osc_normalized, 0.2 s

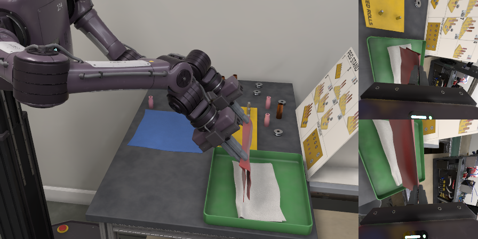R 666 -198 1009, 67 0 -74, 74 0 67, 2. L 665 -22 1010, 66 1 -75, 75 0 66, 2. Base. Camera 654 -1038 1604, -14 85 -51, 99 16 -1

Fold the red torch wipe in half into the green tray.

[0.196, 0.004, -0.019, 0.006, -0.047, -0.001, 1.00, 0.195, 0.003, -0.019, -0.003, -0.055, 0.001, 1.00, 0.000, 0.000, 0.000]
